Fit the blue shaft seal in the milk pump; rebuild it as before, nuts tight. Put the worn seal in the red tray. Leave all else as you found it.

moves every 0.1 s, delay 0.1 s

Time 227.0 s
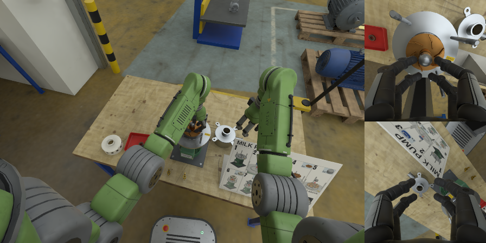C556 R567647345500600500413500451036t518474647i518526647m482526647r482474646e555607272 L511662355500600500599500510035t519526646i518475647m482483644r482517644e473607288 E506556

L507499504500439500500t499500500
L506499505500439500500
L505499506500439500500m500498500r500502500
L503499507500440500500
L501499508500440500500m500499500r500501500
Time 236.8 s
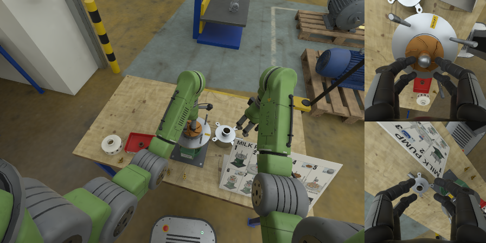C556 R567647345500600500413500451036t518474647i518526647m482526647r482474646e555606272 L507662359500600500508500400036t518526646i518474646m482474646r482526646e474627294 E506556

hold
hold
hold
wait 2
L499500499
hold
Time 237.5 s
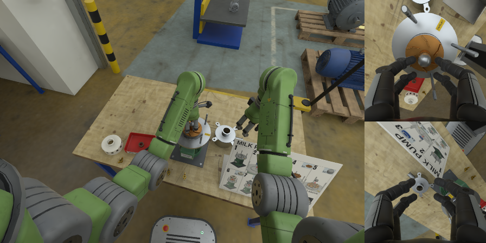C556 R567647345500600500413500451036t518474647i518526647m482526647r482474646e555606272 L506662359500600500521500402036t518526646i518474646m482474646r482526646e474627294 E506556

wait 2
Lt500495500i500505500m500505500r500495500
L499499499500501500500t500489500i500511500m500511500r500490500
Lt500492500i500508500m500508500r500492500
Lt500496499i500507498m500507498r500493498
Lt500491496i500515494m500513495r500487495
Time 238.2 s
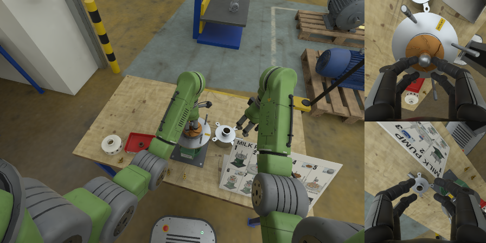C556 R567647345500600500413500451036t518474647i518526647m482526647r482474646e555606272 L506663359500600500520500402023t518518647i518480647m482482646r482518646e474627294 E506556

L499499499500504500500t500485493i500524489m500521490r500479490
L499499502500524500500t500484493i500525489
L499498505500546500500t500482493i500527489m500514494r500486494
L501498507500557500500m500512495r500488495
L503498507500560500500
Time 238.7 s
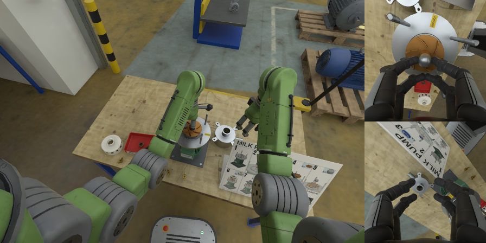C556 R567647345500600500413500451036t518474647i518526647m482526647r482474646e555606272 L506663360500600500487500401020t518517646i518481646m482494641r482506641e474626295 E506556

L505498506500561499500
L506499505500560499500
L507499503501560499500
L508499501501561500500
L509499499500561500500
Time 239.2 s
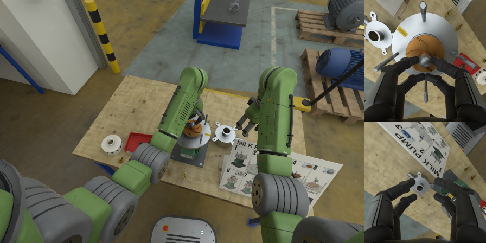C556 R567647345500600500413500451036t518474647i518526647m482526647r482474646e555606272 L509663364500600500406500466019t519517646i518482646m482495642r482506642e476621297 E506556

L509499497500560500500
L508499495500560499500
L507499493500560499500
L506499491500560500500
L504499490500561500500
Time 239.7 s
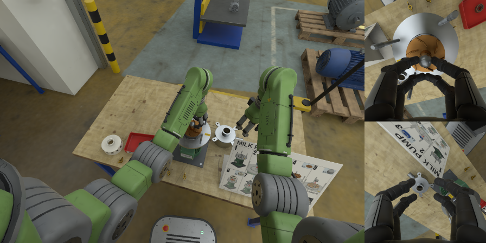C556 R567647345500600500413500451036t518474647i518526647m482526647r482474646e555606272 L514663363500600500427500568019t519518646i518482646m482495642r482506642e478618297 E506556

L502499489500561500500
L501499488500560500500
L498499489500560500500
L496499489500560500500
L494499490500560500500
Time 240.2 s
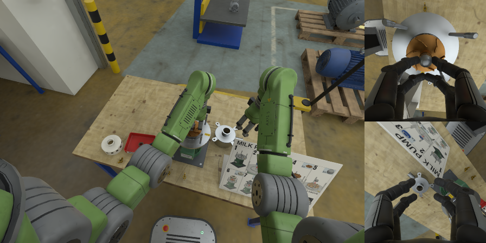C556 R567647345500600500413500451036t518474647i518526647m482526647r482474646e555606272 L515663358500600500527500596019t519518647i518482646m482495642r482506642e477616293 E506556

L493499491499560500500
L491499493499561500500
L490499495500561500500
L490499497500560500500
L490499499500560500500
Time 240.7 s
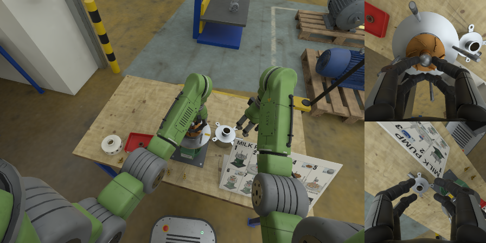C556 R567647345500600500413500451036t518474647i518526647m482526647r482474646e555606272 L512663355500600500598500520019t519518646i518482646m482495642r482506642e474613289 E506556

L490499501500560500500
L491499502500556500500
L495499501500536500500
L498499500500514500500
Le499491500
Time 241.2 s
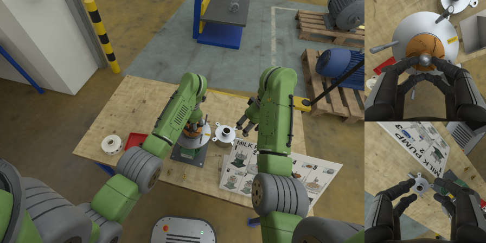C556 R567647345500600500413500451036t518474647i518526647m482526647r482474646e555606272 L508663356500600500573500431019t519517646i518482646m482495642r482506642e472609288 E506556

L499499498e500492500
hold
hold
Lt500486494i501520492m500509496r500491496
L499499498500499500500t500495499i500507498m500503499r500497499
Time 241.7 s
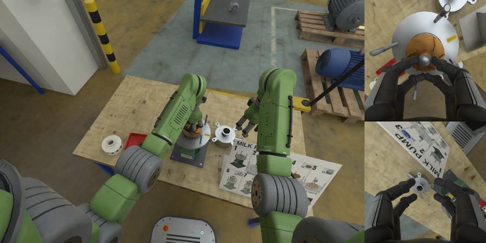C556 R567648345500600500413500451036t518474647i518526647m482526647r482474646e555607272 L508664356500600500571500430019t519517646i518482647m482495642r482506642e472608288 E506556

Lt500501500i500499500m500499500r500501500
L500499498500497500500t500501500i500499500m500499500r500501500
L502499497500477500500t500502500i500499500m500498500r500502500
L505499495500454500500t500502500i500499500m500498500r500502500
L508499496500442500500t500506500i500496500m500492501r500508501
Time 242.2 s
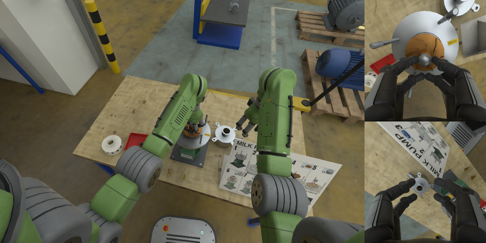C556 R567648345500600500413500451036t518474647i518526647m482526647r482474646e555607272 L508664356500600500585500448025t519520647i518479647m482492643r482508642e472608288 E506556

L509500498500440500500t500507500i500494500m500486503r500513503
L508499500500439500500t500505499i500496499m500486503r500514503
L508499501500439500500t500502500m500489503r500511503
L507499503501439500500
L506500504500440500500
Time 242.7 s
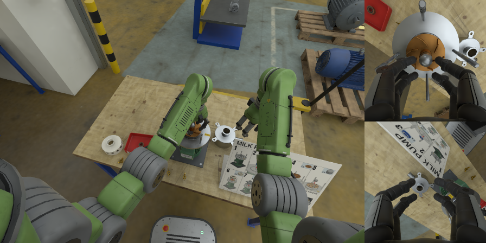C556 R567648345500600500413500451036t518474647i518526647m482526647r482474646e555607272 L513664356500600499586500552036t519526647i518474646m482477646r482523646e474613290 E506556

L505500506500440500500m500498500r500502500
L503499507500440500500
L501499508500440500500r500501500
L499499508500439500500
L497499508500439500500
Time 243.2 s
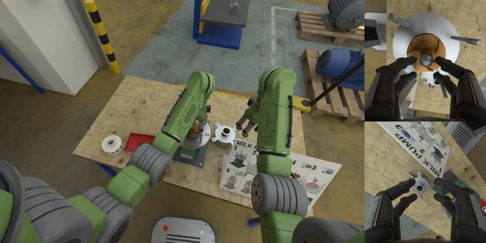C556 R567648345500600500413500451036t518474647i518526647m482526647r482474646e555607272 L515664360500600500493500600036t519526647i518474646m482474646r482526646e477616294 E506556

L495499507500440500500
L494499506500440500500
L492499505500440500500
L491499503500440500500
L490499501500439500500
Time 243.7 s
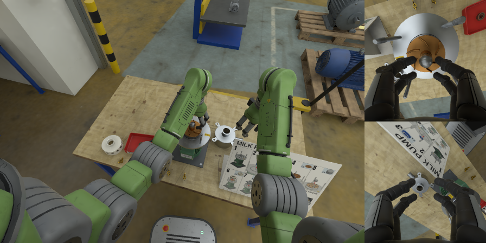C556 R567648345500600500413500451036t518474647i518526647m482526647r482474646e555607272 L512664364500600500408500540036t519526647i518474646m482474646r482526646e477619297 E506556

L490500499500439500500
L491499498500444500500
L494499498500464501500
hold
L499499499500498500500
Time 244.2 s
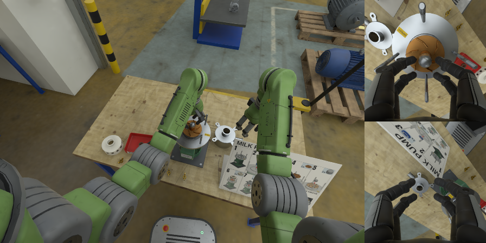C556 R567648345500600500413500451036t518474647i518526647m482526647r482474646e555607272 L509664364500600500410500455036t519526647i518474646m482474646r482526646e476622297 E506556

hold
Lt499496499i500502500m500502500r500498500
L499500499500501500500t499491499i500508500m500508500r500492500
Lt500489500i500511500m500511500r500489500
L499499499500501500500t500496499i500506499m500506499r500494499
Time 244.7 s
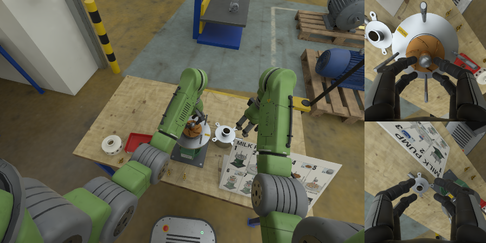C556 R567648345500600500413500451036t518474647i518526647m482526647r482474646e555607272 L509664364500600500410500456026t518520646i518478646m482478646r482522646e475622297 E506556

Lt500501500i500499500m500501500r500499500
Li500499500m500503500r500497500
L500499499501504500500t500492498i500511497m500509497r500491497
L503499499500524500500t500485495i500521492m500519492r500481492
L506499500500546500500t500481492i500527488m500523489r500477489
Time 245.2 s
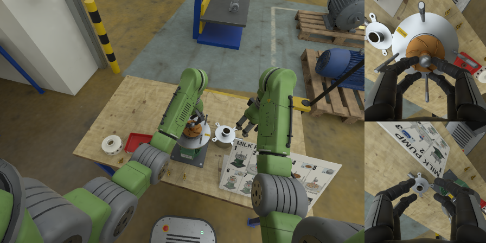C556 R567648345500600500413500451036t518474647i518526647m482526647r482474646e555607272 L509664364500600500408500461020t518518646i518481646m482488645r482512645e475622297 E506556

L508499499500557499500r500484492
L508499497500560499500t500482493i500527488m500514494
L508499495500560500500r500487494
L507499493500561500500
L506499491500561500500
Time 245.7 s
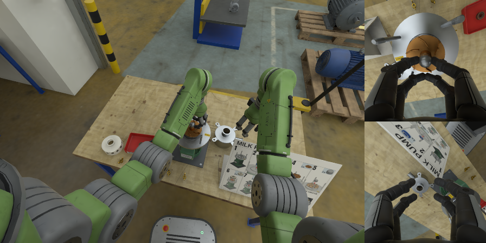C556 R567648345500600500413500451036t518474647i518526647m482526647r482474646e555607272 L513664363500600500420500560018t518517646i518483646m482495642r482506642e477619297 E506556

L504499490500560500500
L502499490500560500500
L500499489500561499500
L498499489500561499500
L497499490500556500500
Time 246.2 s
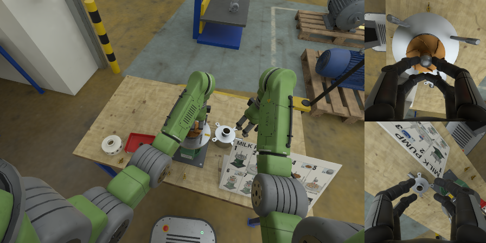C556 R567648345500600500413500451036t518474647i518526647m482526647r482474646e555607272 L515664359500600500506500600018t518517647i518483646m482495642r482506642e477617293 E506556

L498499493500536500500t500481492i500525489m500513493r500486493
L499499496
L499499498499502500500
hold
hold
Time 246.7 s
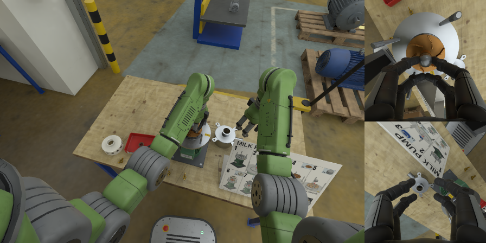C556 R567648345500600500413500451036t518474647i518526647m482526647r482474646e555607272 L514664357500600500557500582018t519517647i518483646m482495642r482506642e476616291 E506556

hold
hold
R499499498
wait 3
L499499496500511500500t500479490i500527487m500515492r500485492
L497500495500523500500
L496500495500528500500m500515491r500484491
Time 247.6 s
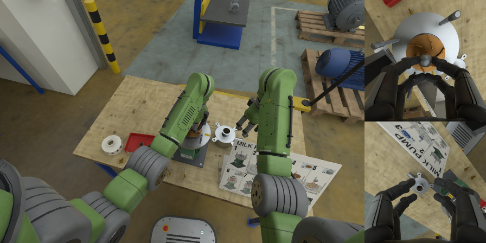C556 R567648345500600500413500451036t518474647i518526647m482526647r482474646e555607271 L514664357500600500562500579018t519517646i518483646m482495642r482506642e476615291 E506556

L496499495500529500500t499478490i501528486m500516491r500483491
L496499495500529500500t499478489i501530485m500517490r500482490
L495499496500529500500t499477489m500518490r500481490
L495499496500529500500i501530485
L495499496500529500500t500477489i501531484m500518489r500481489
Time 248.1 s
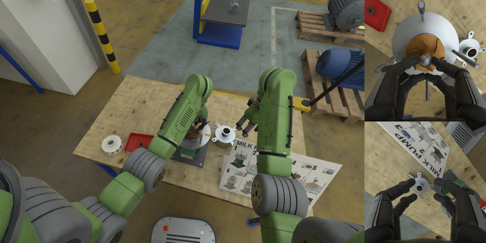C556 R567648345500600500413500451036t518474647i518526647m482526647r482474646e555607271 L512664356500600500593500537018t518517646i518483646m482495642r482505642e474614289 E506556

L495499497500529500500i501531484
L495499497500529500500
L495499498500529500500
L495500499500527500500
L496499499500521500500
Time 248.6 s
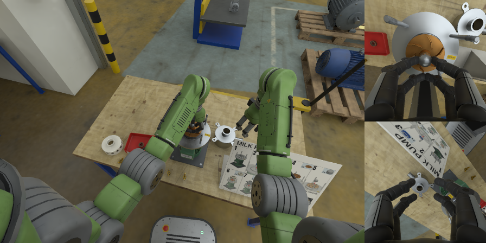C556 R567648345500600500413500451036t518474647i518526647m482526647r482474646e555607271 L510664355500600500599500485018t519516646i518483646m482495642r482505642e473612288 E506556

L497499499500514500500
L497500499500511500500
L500499498500497500500
Li501531484
Li501531484
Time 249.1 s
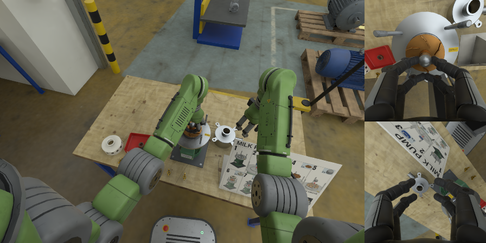C556 R567648345500600500413500451036t518474647i518526647m482526647r482474646e555607272 L509664356500600500593500464018t520516646i518483646m482495642r482505642e473611288 E506556

Li501531484
Li502531484
L499499499500499500500t499487495i501518493m500510495r500489495
Lt500499500i500502500m500501500r500499500
Lt500501500i500499500m500499500r500501500
Lt500501500i500499500m500499500r500501500
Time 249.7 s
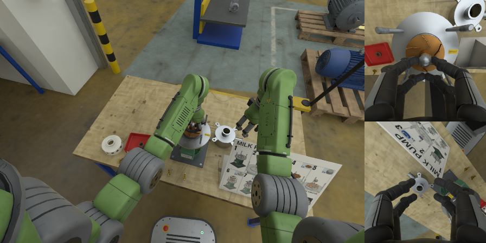C556 R567648345500600500413500451036t518474647i518526647m482526647r482474646e555607272 L509664356500600500595500468019t519517646i518482647m482494643r482506643e473611288 E506556

Lt500502499i500499499m500499499r500502499
L499500499t500502500i500498500m500498500r500502500
Lt500508500i500492500m500488502r500512502
Lt499511500i500489500m500481503r500519503
L499492499t499508500i500492500m500482503r500518503
L499476499m500488502r500512502
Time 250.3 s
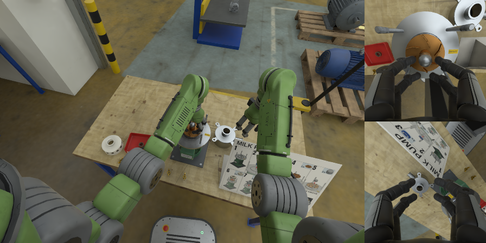C556 R567648345500600500413500451036t518474647i518526647m482526647r482474646e555607272 L509664356500600500595500468040t519528646i518472647m482480645r482520645e473611288 E506556

L496464499500498500500t500501500m500493501r500506501
L489460499500494500500
L476466500500485500500r500502500
L458478502500474500500
L444492503500466500500
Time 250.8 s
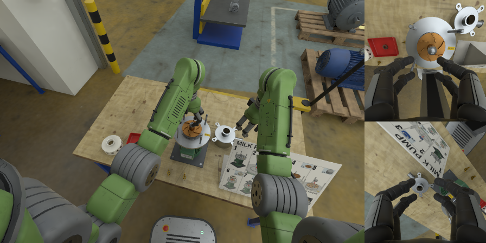C556 R567648345500600500413500451036t518474647i518526647m482526647r482474646e555607272 L502647356500600500599500483044t519530646i518470647m482471646r482529646e471604288 E506556

L437505503500462500500
L435514503499461500500
L436522503499461501500
L438526503500462501500
L440529503500462501500
